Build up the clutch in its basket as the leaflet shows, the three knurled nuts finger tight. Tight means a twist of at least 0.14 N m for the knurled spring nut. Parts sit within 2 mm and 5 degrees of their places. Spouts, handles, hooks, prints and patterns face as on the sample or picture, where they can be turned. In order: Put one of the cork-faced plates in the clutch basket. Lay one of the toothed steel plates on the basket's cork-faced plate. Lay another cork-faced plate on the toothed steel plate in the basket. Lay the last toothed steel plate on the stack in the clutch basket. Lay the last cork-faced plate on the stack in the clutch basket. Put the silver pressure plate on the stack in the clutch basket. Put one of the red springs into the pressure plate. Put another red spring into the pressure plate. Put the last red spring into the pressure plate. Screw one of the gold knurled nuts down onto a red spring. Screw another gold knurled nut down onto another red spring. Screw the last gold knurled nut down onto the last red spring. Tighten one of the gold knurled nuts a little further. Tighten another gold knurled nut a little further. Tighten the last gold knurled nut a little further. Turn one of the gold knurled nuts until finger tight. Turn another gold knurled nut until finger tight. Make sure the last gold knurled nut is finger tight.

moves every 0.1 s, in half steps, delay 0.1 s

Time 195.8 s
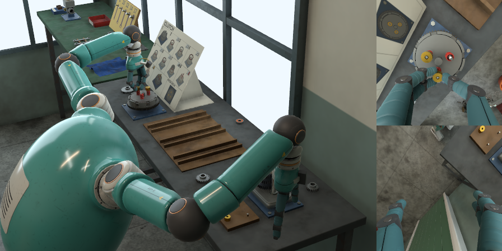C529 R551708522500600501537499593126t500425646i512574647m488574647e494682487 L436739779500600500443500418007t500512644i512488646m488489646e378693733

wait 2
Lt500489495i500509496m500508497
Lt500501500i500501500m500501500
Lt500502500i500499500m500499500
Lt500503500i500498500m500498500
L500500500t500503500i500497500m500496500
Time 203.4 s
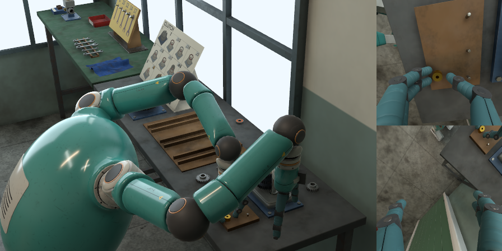C529 R551708522500600501537499593126t500425646i512574647m488574647e493681487 L521757585500600500597500525026t500522645i512479647m488479646e489678650

Lt500496500i500505500m500504500
Lt500496500i500505500m500504500
Lt500496500i500505500
Lt500496500i500505500m500504500
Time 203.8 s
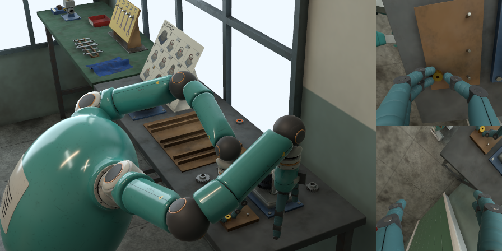C529 R551708522500600501537499593126t500425646i512574647m488574647e493681487 L521757585500600500597500525015t500516645i512485647m488483646e489678650

Lt500501500i500501500m500504500
Lt500499500i500502499m500500501
Lt500495498i500504498m500501499
Lt500491497i500506498m500503498
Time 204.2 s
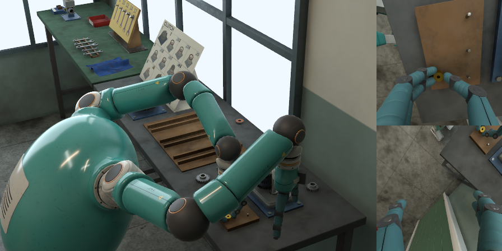C529 R551708522500600501537499593126t500425646i512574647m488574647e493681487 L521757585500600500597500525013t500516646i512487647m488486647e489678650

Lm500505498
L500496500i500506498
L500488500i500507497m500505498
L500472504t500493497
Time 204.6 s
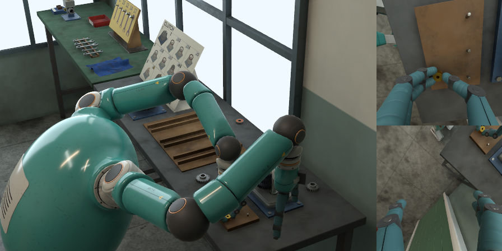C529 R551708522500600501537499593126t500425646i512574647m488574647e493681487 L521756585500600500597500525010t500514645i512488647m488486646e489678650

L497458510
L491446523
L484436544
L479432564500494500500t500492497m500505498
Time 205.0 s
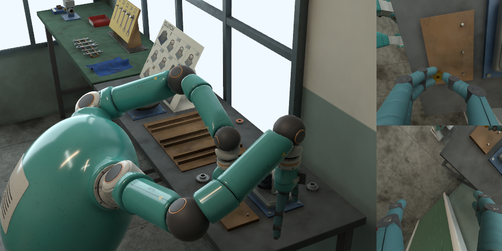C529 R551708522500600501537499593126t500425646i512574647m488574647e493681487 L520748587500600500597500525009t500513645i512488646m488486646e488673653

L475436578500486500500
L474440584500478500500
L470444587500470500500
L469454589502462501500e465474588
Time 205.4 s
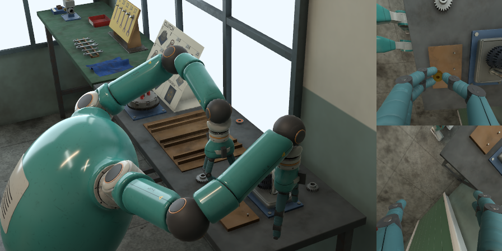C529 R551708522500600501537499593126t500425646i512574647m488574647e493681487 L514733606501600499593500537009t500513645i512488646m488486646e480660675

L470468596502456501500e470496596
L469484600501454503500e466506598
L468494602499454502500e455502594
L467500601500454500500
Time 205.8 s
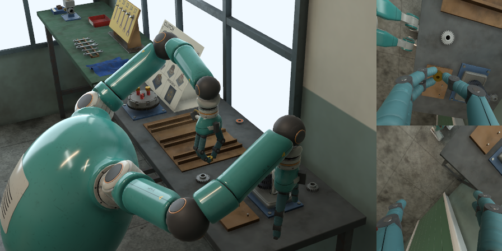C529 R551709522500600501537499593126t500425646i512574647m488574647e493681487 L508727624501600500579500562009t500513645i512488646m488486646e474659691

L467500601502454501500e444506585
L467500601502454501500e444520585
L467500601502454501500
L467500601500454500500
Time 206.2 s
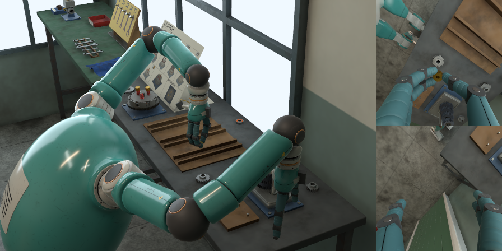C529 R551708522500600501537499593126t500425646i512574647m488574647e493681487 L499727649501600500548500587009t500513645i512488646m488486646e457662715

L467500601500454500500
L467500601501454503500
L467500601501454503500
L462500601500454500500
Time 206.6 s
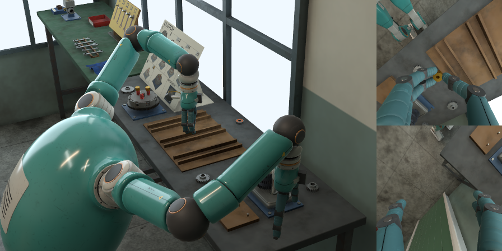C529 R551708522500600501537499593126t500425646i512574647m488574647e493681487 L492727669500600499519501598009t500513645i512488646m488486646e444666726

L457500598500454500500
L454500596502454501500
L454500596502454501500
L450500594502454501500
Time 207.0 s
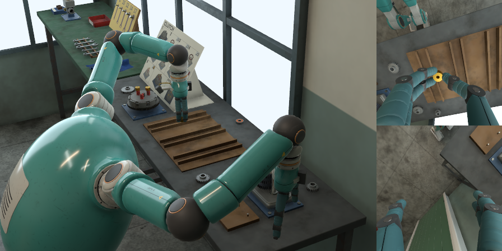C529 R551708522500600501537499593126t500425646i512574647m488574647e493681487 L483727690501600499484501599009t500513645i512488646m488486646e423673736

L450500594502454501500
L450500594500454500500
L449500595500454500500
L450500594502454501500
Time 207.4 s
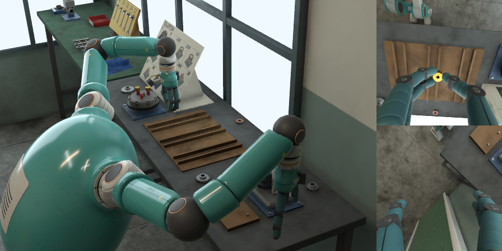C529 R551708522500600501537499593126t500425646i512574647m488574647e493681487 L472727711501600499451501587009t500513645i512488646m488486646e404683739

L450500594502454501500
L450500594500454500500
L450500594500454500500
L450500594502458501500
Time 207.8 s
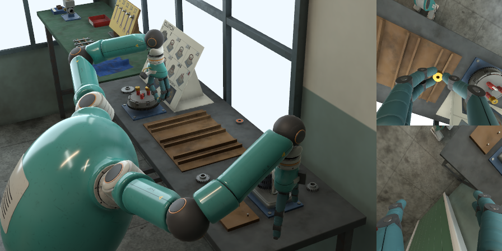C529 R551708522500600501537499593126t500425646i512574647m488574647e493681487 L459727734501600499421501561009t500513645i512488646m488486646e386690736

L450500594502464501500
L451500592502472501500e471492486
L451500592500480500500
L453502584500488500500
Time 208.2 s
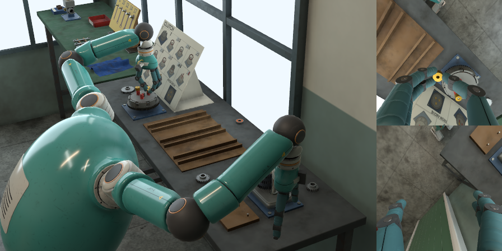C529 R551708522500600501537499593126t500425646i512574647m488574647e493682487 L448727755500600499408500539009t500513645i512488646m488486646e379690733

L460504572502494501500
L474506552
L485510530
L492510514
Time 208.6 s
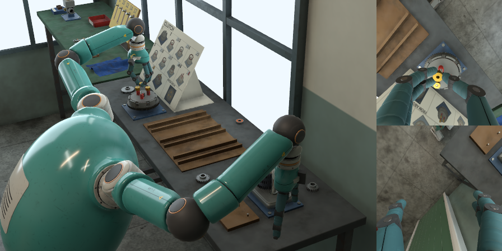C529 R551708522500600501537499593126t500425646i512574647m488574647e493681487 L441728768500600499406500535009t500513645i512488646m488486646e378689733

L497504505
hold
hold
hold
hold
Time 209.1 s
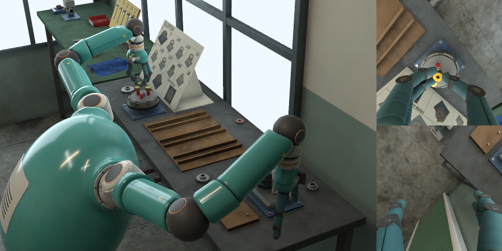C529 R551708522500600501537499593126t500425646i512574647m488574647e494681487 L440729770500600500407500536009t500513645i512488646m488486646e378689733

L501506498500486500500
L501514498500468500500e496508500
L501520498500448500500
L502520497498438499500
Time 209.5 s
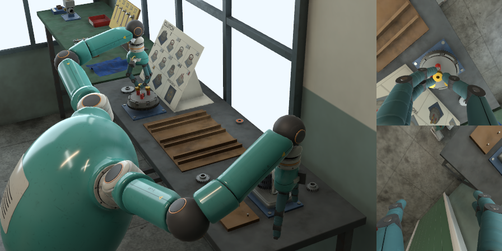C529 R551708522500600501537499593126t500425646i512574647m488574647e493681487 L440731770500600500402500520009t500513645i512488646m488486646e378690733

L500522496498454499500
L501522498501476498500
L500520500
L500514500500498500500
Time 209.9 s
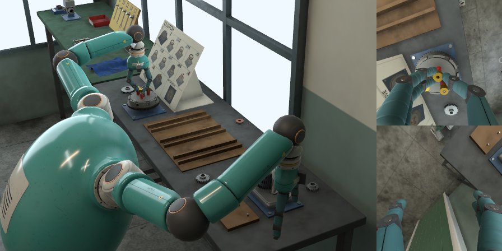C529 R551708522500600501537499593126t500425646i512574647m488574647e493681487 L440736769501600500400501490009t500513645i512488646m488486646e377689732

hold
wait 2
L500502500t500490496i500507498m500506498
L499502502500506500500t500487494i500510496m500509497
L499500502500530500500t500486494i500511496m500510497
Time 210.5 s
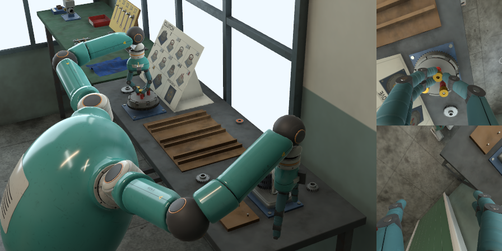C529 R551708522500600501537499593126t500425646i512574647m488574647e493681487 L440737769501600500400501490009t500513645i512488646m488486646e376689732

L499500502500558500500e501510503
L501502503500584500500
L501502503502600501500
L501500503502608501500e503502502
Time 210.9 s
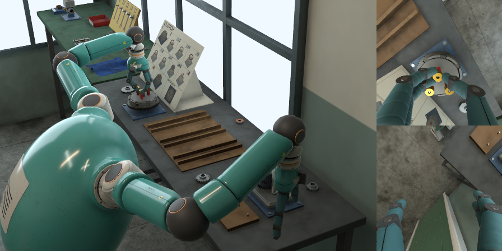C529 R551708522500600501537499593126t500425646i512574647m488574647e493681487 L440737770501600500408501539008t500513645i512489646m488487646e376690732

L502500504500612500500
L503500502500612500500e503504502
L504502500502610501500
L504500500502610501500e502508504
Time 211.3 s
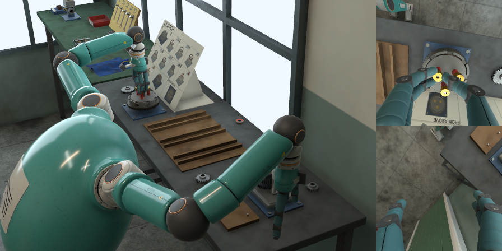C529 R551708522500600501537499593126t500425646i512574647m488574647e494682487 L440737770500600500457501590008t500513645i512488646m488487646e377691732

L504500500500612500500
L503502499500612500500
L504500498500610500500e500504500
L504500498500610500500
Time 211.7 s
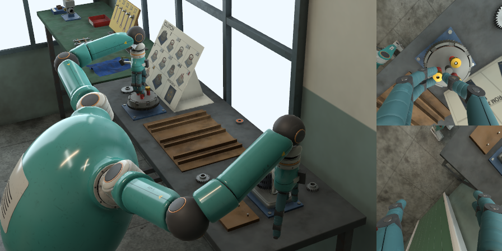C529 R551708522500600501537499593126t500425646i512574647m488574647e493681487 L441737770500600500538500592008t500513645i512489646m488487646e377691733

L504500498501610498500
L502500497501612498500e498504499
L502500497500612500500
L500500496500610500500e499510502
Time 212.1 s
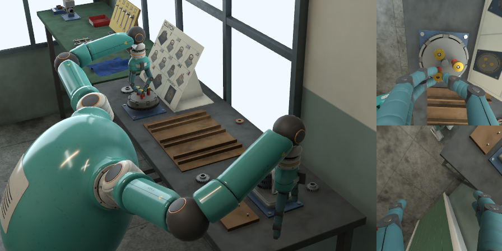C529 R551708522500600501537499593126t500425646i512574647m488574647e494682487 L441737770501600500594499534008t500513645i512489646m488487646e378692733

L500500496500610500500
L500500496500612500500
L499500495500610500500e498504499
L498500496501610498500
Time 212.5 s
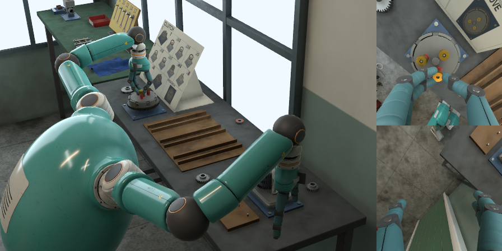C529 R551708522500600501537499593126t500425646i512574647m488574647e493681487 L441737770500600500588500453008t500513645i512488646m488487646e378693733

L498500496500610500500e496510500
L497500498500612500500
L497500498500612500500
L496500500502610501500e498504499
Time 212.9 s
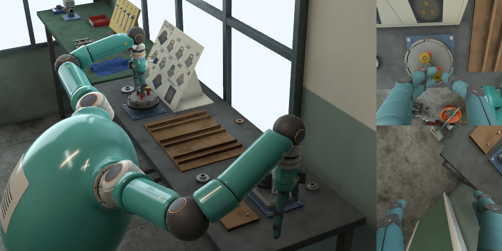C529 R551708522500600501537499593126t500425646i512574647m488574647e493681487 L441737769501600500524500403008t500513645i512488646m488487646e377694733

L496500500500608500500
L496500500500598500500e500504500
L497500501500584500500
L497500501500550500500
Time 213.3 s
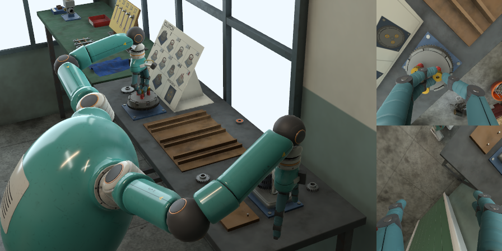C529 R551708522500600501537499593126t500425646i512574647m488574647e494682487 L441737769501600500447500415008t500513645i512488647m488487646e377694733

hold
hold
hold
L499500502t500493497i500506498m500505498
L501500503500492500500t500501500i500501500m500501500
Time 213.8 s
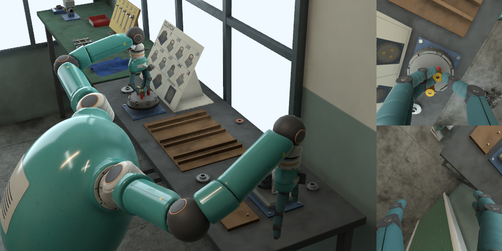C529 R551708522500600501537499593126t500425646i512574647m488574647e494682487 L440737769501600500430500428008t500513645i512488647m488487646e377694733

L502500501500470500500t500501500i500498500m500498500e502506504
L500500500500444500500t500502500i500497500m500497500
L500502500500418500500t500503500i500496500m500496500
L500502500500400500500t500504500i500494500m500496500e503494499
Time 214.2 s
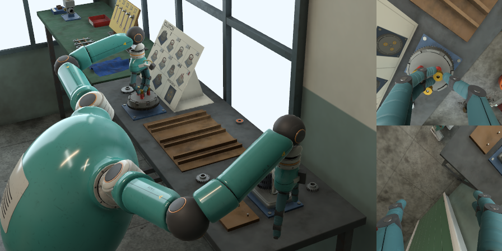C529 R552708522500600501537499593126t500425646i512574647m488574647e493681487 L441737769501600500448500415013t500515645i512487647m488485646e377695733

L502500501500392500500t500504500i500494500
L502498501498388499500i500496500e503500502
L503498499498388499500i500499500
L503500499500390500500e502498501
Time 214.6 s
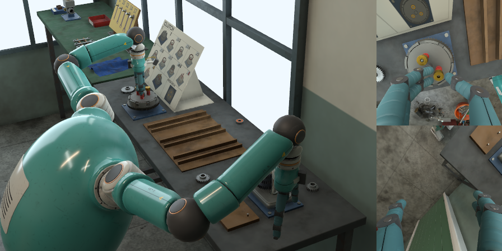C529 R551708522500600501537499593126t500425646i512574647m488574647e494681487 L441737769500600500524500403022t500520645i512480647m488481646e377694733

L502502501500390500500
L502500501500390500500e502500501
L500500500500390500500
L502500501500390500500
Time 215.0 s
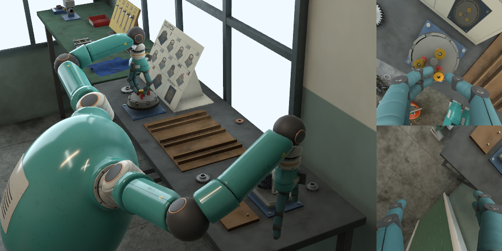C529 R551708522500600501537499593126t500425646i512574647m488574647e493681487 L441737769500600500592500462022t500520645i512481647m488481646e377693733

L499500502498390499500e500500500
L499500502498390499500
L499500502500388500500
L500500500500388500500e500498500
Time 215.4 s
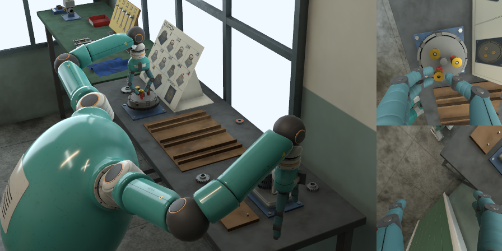C529 R551708522500600501537499593126t500425646i512574647m488574647e493681487 L441737770501600500594500533022t500520645i512481647m488481646e377693733

L500500500500390500500
L499500502500390500500
L499500502500390500500e500500500
L499500502498390499500
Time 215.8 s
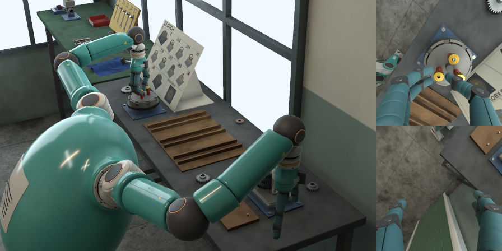C529 R551708522500600501537499593126t500425646i512574647m488574647e493681487 L441737770500600500538500592022t500520645i512481647m488481646e377691733

L498500499498390499500
L498500499500388500500e498500499
L498500499500388500500
L498500499498390499500
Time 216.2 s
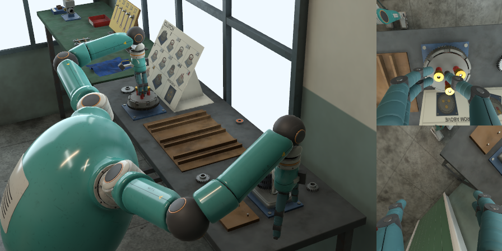C529 R551709522500600501537499593126t500425646i512574647m488574647e493681487 L441737770501600500448500585022t500520645i512481647m488481646e377691732

L498500499498390499500e500498500
L500500500500392500500
L500500500500400500500
L501500498500416500500
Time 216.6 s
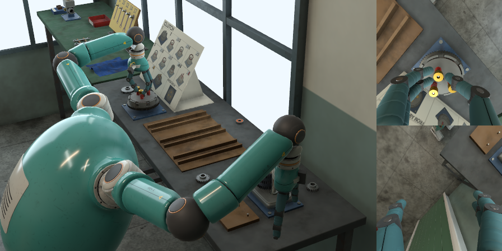C529 R551708522500600501537499593126t500425646i512574647m488574647e493681487 L440737770501600500404500530022t500520645i512481647m488481646e376690732

L501500498500450500500e502502501
hold
hold
hold
